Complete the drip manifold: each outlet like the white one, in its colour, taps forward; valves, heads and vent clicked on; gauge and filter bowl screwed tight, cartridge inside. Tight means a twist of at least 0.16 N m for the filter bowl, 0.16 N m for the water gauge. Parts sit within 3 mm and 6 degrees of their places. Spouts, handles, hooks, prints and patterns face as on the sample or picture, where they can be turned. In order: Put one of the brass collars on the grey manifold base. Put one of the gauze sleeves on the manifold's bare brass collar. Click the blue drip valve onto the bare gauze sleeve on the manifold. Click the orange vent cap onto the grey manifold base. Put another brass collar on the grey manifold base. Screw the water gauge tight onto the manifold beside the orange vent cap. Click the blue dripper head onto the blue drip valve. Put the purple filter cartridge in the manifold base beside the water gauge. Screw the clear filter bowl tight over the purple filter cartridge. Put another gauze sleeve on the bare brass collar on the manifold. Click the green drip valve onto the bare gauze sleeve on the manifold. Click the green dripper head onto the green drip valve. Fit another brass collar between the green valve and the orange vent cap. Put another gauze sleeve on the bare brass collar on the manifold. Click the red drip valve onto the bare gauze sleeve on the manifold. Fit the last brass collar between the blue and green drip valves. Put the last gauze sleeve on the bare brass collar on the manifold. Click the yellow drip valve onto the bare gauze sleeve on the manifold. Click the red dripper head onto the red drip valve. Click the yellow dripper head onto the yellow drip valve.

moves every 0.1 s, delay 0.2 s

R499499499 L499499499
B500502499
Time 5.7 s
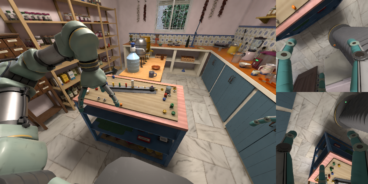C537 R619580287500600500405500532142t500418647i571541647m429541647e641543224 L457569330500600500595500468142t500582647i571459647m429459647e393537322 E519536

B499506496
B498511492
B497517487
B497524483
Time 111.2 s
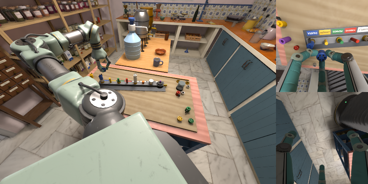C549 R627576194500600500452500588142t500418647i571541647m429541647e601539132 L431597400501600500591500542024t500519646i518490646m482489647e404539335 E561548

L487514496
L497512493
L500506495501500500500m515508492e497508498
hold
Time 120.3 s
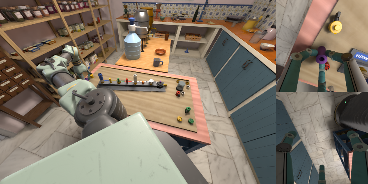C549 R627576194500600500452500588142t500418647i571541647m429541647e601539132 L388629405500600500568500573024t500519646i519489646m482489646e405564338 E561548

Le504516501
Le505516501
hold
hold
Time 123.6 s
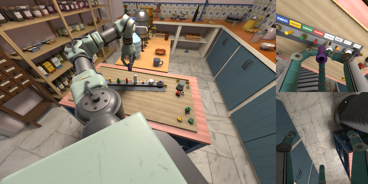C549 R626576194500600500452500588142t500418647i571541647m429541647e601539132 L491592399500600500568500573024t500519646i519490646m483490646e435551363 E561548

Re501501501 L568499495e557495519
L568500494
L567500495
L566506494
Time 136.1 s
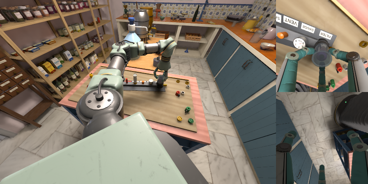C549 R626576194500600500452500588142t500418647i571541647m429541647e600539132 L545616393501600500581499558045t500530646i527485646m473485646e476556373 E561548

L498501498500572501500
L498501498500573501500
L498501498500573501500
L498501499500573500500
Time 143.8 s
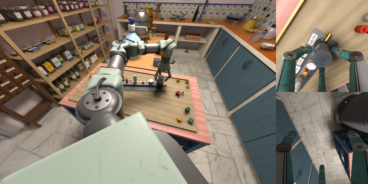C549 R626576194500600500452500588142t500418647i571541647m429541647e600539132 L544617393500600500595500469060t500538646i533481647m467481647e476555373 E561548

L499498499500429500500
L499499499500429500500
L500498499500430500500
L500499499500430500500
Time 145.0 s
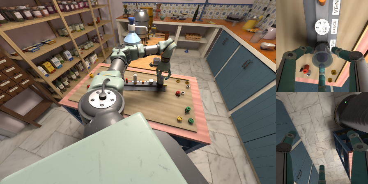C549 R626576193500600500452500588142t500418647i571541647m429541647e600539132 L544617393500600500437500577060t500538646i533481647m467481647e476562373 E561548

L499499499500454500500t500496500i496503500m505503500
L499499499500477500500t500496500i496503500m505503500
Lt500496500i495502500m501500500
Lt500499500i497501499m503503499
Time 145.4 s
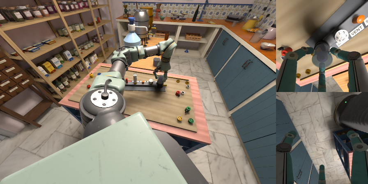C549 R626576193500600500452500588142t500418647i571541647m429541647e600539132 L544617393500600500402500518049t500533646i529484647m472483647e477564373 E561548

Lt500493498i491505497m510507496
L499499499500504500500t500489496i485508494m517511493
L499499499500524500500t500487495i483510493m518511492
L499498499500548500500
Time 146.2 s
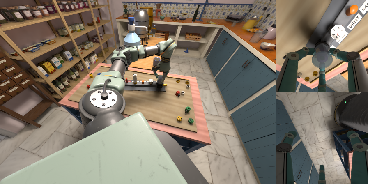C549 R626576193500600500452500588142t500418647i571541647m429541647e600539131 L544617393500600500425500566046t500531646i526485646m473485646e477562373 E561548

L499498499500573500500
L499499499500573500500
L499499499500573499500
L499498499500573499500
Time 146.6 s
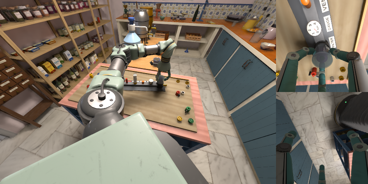C549 R626576193500600500452500588142t500418647i571541647m429541647e600539131 L544617393500600500504500600046t500531646i527485646m473485646e477559373 E561548

L499498499500573500500
L499498499500573500500
L499498499500573500500
L499498499500573500500
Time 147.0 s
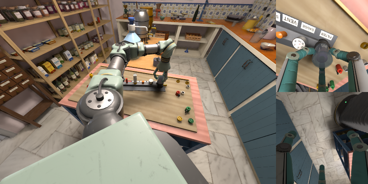C549 R626576193500600500452500588142t500418647i571541647m429541647e600539131 L544617393500600500580500560046t500532646i527485646m473485646e476556373 E561548

L499498499500573500500
L499498498500573500500
L499498498500573500500
L499498498500573500500
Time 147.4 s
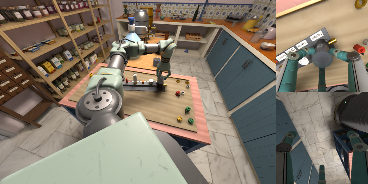C549 R626576193500600500452500588142t500418647i571541647m429541647e600539131 L544617393500600500597500475046t500532646i527486646m473485646e476554373 E561548

L499498498500573500500
L499498498499573500500
L499498498499573500500i483509493m516510494
L499498498500569500500t500490497i487507495m512508495
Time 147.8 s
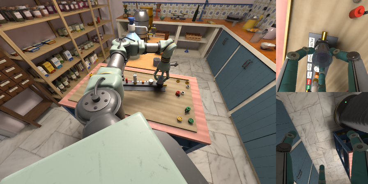C549 R626576193500600500452500588142t500418647i571541647m429541647e600539131 L544618393500600500541500409046t500531646i527485647m474484646e477552373 E561548

L499498499500549500500t500497499i495502499m504503499
L499498499500525500500t500501500i501500500m500499500
Lt500502500i502500500m499499500
Lt500503500i503499500m498499500
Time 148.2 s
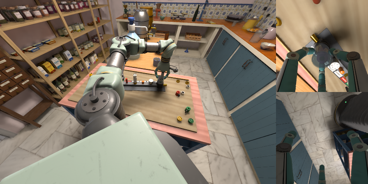C549 R626576193500600500452500588142t500418647i571541647m429541647e600539131 L544618393500600500469500405047t500532646i528484647m473484647e477550373 E561548

L499499499
Lt500501500
Li501499500m498499500
Lt500501500
hold
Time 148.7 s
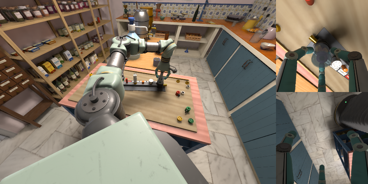C549 R626576193500600500452500588142t500418647i571541647m429541647e600539132 L544618393500600500467500406054t500535646i531483647m470482647e477550373 E561548

hold
L499498499500491500500t500503501i502498500m498499500
L499498499500479500500
L499498499500460500500
L499499499500446500500
L499499499500436500500m499500500
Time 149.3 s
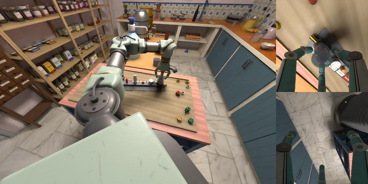C549 R626576193500600500452500588142t500418647i571541647m429541647e600539132 L544617393500600500481500402059t500538647i533481647m468481647e477551373 E561548

L499499500500433500500
L499499499500432500500
L499498500501433500500
L499498499501433500500
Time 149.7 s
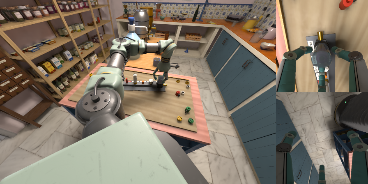C549 R626576193500600500452500588142t500418647i571541647m429541647e600539132 L544617393500600499555499416060t500538647i533481647m467481647e477553373 E561548

L499498499500433500500
L499499499500432500500
L499499499500432500500
L499499499500432500500
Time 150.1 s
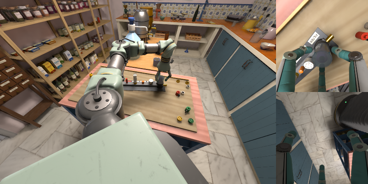C549 R626576193500600500452500588142t500418647i571541647m429541647e600539132 L544617393500600500598500483060t500538647i533481647m467481647e476555373 E561548

L500499499500433500500
L499499499500433500500
L499499499500433500500
L499498499500433500500
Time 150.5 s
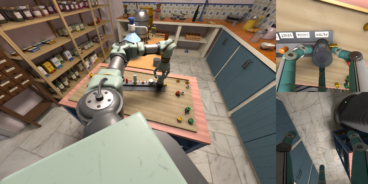C549 R626576193500600500452500588142t500418647i571541647m429541647e600539132 L544617393500600500579500561060t500538647i533481647m467481647e476558373 E561548

L499498499500432500500e504504500
L500498499500432500500
L500499499500433500500
L499499499500433500500
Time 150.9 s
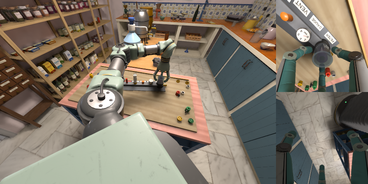C549 R626576193500600500452500588142t500418647i571541647m429541647e600539132 L544617393500600500509500600060t500538647i533481647m467481647e476559373 E561548

L499499500500433500500
L499499499500432500500
L500499499500432500500t500495500i496502500m504502500
L499499499500433500500t500494500i495503500m505503500
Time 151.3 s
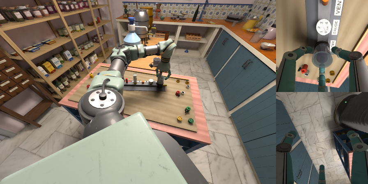C549 R626576193500600500452500588142t500418647i571541647m429541647e600539132 L544617393500600500433500574060t500538647i533481647m467481647e476562373 E561548

L499499499500437500500t500494500
L499498500500456500500t500494500i495503500m505503500
L499498499500477500500t500494500i495503500m501501500
Lt500498499i499501499
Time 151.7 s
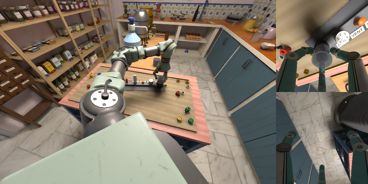C549 R626576194500600500452500588142t500418647i571541647m429541647e600539132 L544617393500600500400500504050t500532647i529483647m471483647e477565372 E561548

L499499499t500494497i492504497m507505497
Lt500489495i486508494m515509494
Lt500485495i482510493m519511492
Lm517511493
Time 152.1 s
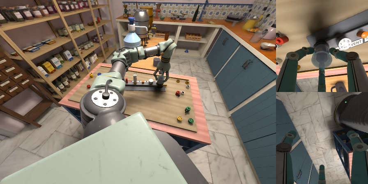C549 R626576193500600500452500588142t500418647i571541647m429541647e600539132 L544617393500600500400500492047t500531647i528484647m472483647e477565372 E561548

L499498499500513500500t500485495i481511492m519512492
L500498499500536500500i480511492
L500498499500557500500m520511492
L499498499500568500500t500484495i481511492
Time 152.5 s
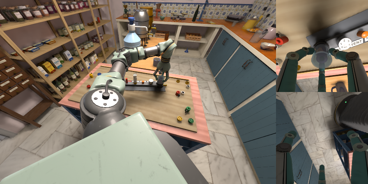C549 R626576193500600500452500588142t500418647i571541647m429541647e600539132 L544618393500600500400500501045t500530646i526484646m472484646e477565372 E561548

L499498499500571500500
L499498499500572500500
L500498499500572500500
L500498499500571500500
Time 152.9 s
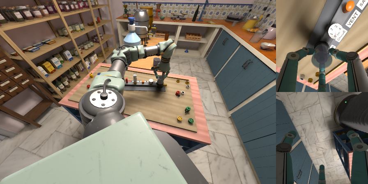C549 R626576193500600500452500588142t500418647i571541647m429541647e600539132 L544618393500600500431500573045t500530647i526484646m472485646e477561373 E561548

L500498498500571500500
L499498498500571500500
L499498498500572500500
L499498498500572500500t500484494m521509492
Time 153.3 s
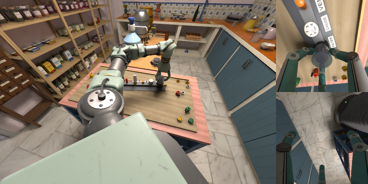C549 R626576193500600500452500588142t500418647i571541647m429541647e600539131 L544618393500600501511500599045t500530647i526484646m472485646e477559373 E561548

L499498498499572500500
L499498498500571500500
L499498498500571500500
L498498498500571500500
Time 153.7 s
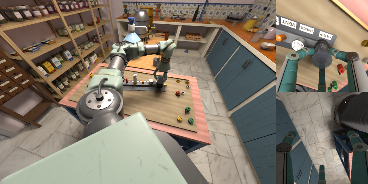C549 R626576193500600500452500588142t500418647i571541647m429541647e600539131 L544618393500600500584500555045t500530647i527485646m473484646e476556373 E561548

L498498498500572500500
L498498499500572500500
L498498499500572500500
L498498499500571500500
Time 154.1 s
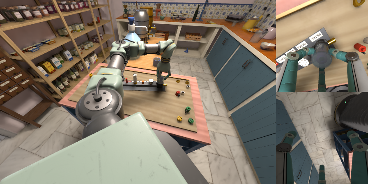C549 R626576193500600500452500588142t500418647i571541647m429541647e600539131 L544618393500600500596500471045t500530647i527485646m473484646e476554373 E561548

L498498499500566500500
L498498499500558500500
L498498499500547501500
L498498499500536500500i482514491
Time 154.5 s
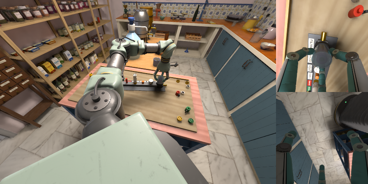C549 R626576193500600500452500588142t500418647i571541647m429541647e600539131 L544618393500600500543499409045t500530647i526483646m472485646e476552373 E561548

L498498500500524500500i485518491m525503491
L498498500500514500500i487522491m525500491
Li489524491m526498491
Li489526491m526496492
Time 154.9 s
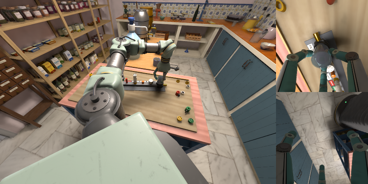C549 R626576193500600500452500588142t500418647i571541647m429541647e600539132 L544618393500600499504499400045t500529646i522477646m471491646e477551373 E561548

Li490527491m526495492
hold
Lt500492498i495514497m513499497
L499498499501502500500t500499500i499500500m499501500
L499497499t500501500i501499500m498501500
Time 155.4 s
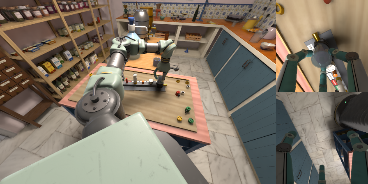C549 R626576193500600500452500588142t500418647i571541647m429541647e600539132 L544618393500600499502499400045t500530647i523478646m472489646e477551373 E561548

L499497499t500502500i502499500m497499500
L499492499t500503500i504499500m497498500
L499485499t500507499i508499500m495495500
L505475497500495500500t500499499i500510500m507497500
